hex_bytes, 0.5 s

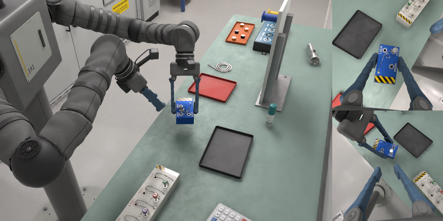R -50 611 764, 45 86 24, 48 -1 -88, 40. L 46 690 815, -2 86 -50, -100 -1 2, 59. Camera 792, -2 65 76, 100 3 0

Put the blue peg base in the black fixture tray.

60B88C5ED80080080083E9985CB929A4481041E99E
